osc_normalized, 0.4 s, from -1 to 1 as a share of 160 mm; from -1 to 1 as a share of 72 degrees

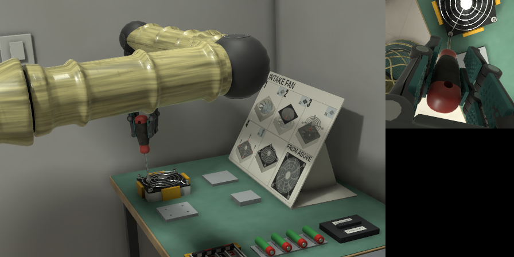R 669 158 203, 0 1 -100, 62 -78 0, 31. Base. Camera -109 -1119 631, 57 78 -28, 80 -60 -6

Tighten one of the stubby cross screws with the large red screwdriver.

[0.006, -0.009, -0.032, -0.001, 0.001, -0.332, 1.00, 0.000, 0.000, 0.000]
